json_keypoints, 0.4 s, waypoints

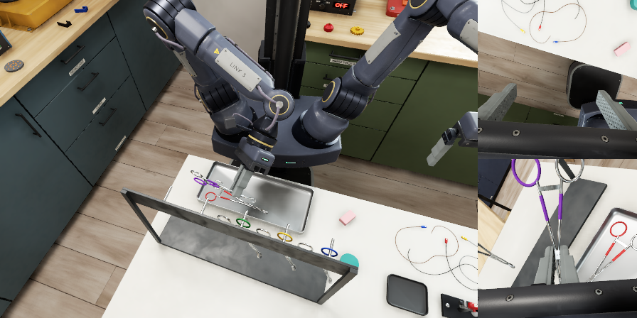R 443 -92 115, 66 -37 -66, -75 -42 -52, 7. L 383 379 218, 0 0 -100, 0 -100 0, 110. Camera 782 -28 730, -57 -9 -82, -12 99 -3
{"right": {"points": [364.3, -48.1, 193.4, 453.5, -86.8, 121.8, 433.1, -98.2, 107.8]}, "left": {"points": [382.9, 379.0, 338.1, 382.7, 314.0, 218.1, 382.6, 444.0, 218.0]}}

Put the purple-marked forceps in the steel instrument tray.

{"right": {"points": [366.1, -50.8, 195.5, 422.7, -81.7, 93.9, 404.2, -83.4, 86.1]}, "left": {"points": [382.8, 378.9, 338.1, 382.8, 313.9, 218.1, 382.7, 443.9, 218.1]}}
